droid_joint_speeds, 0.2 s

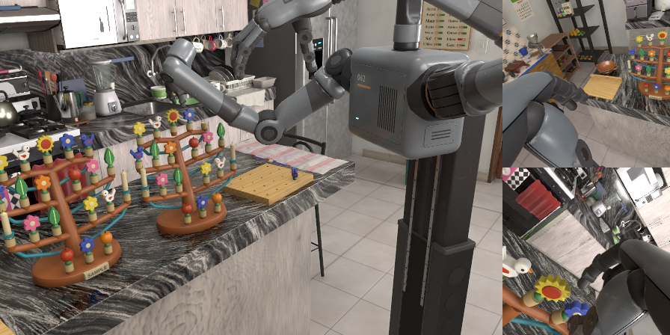R joints 40 25 19 84 -41 -111 34, 516 -559 420, -24 -22 -95, 20 -96 17, 20, tips 17 21 124, 26 71 125, 6 44 75, -13 40 66. L joints 78 100 -40 106 119 -73 27, 530 278 641, -3 -34 -94, -96 26 -7, 96, tips 17 13 122, 29 -106 123, 6 -107 125, -18 -107 121. Torso joints 885. Base. Camera 836 969 743, -33 -88 -35, -93 36 -3

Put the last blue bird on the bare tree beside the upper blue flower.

[-0.40, -0.33, 0.71, 0.73, -0.11, 0.54, -0.84, 0.79, 0.000, 0.000, 0.000, 0.000, 0.000, 0.000, 0.000, 0.000, 0.000, 0.000, 0.000, 0.000, 0.00, 0.01, 0.00, 0.00, 0.01, 0.00, -0.01, 0.00, 0.000, 0.000, 0.000, 0.000, 0.000, 0.000, 0.000, 0.000, 0.000, 0.000, 0.000, 0.000, -0.002, 0.000, 0.000, 0.00]
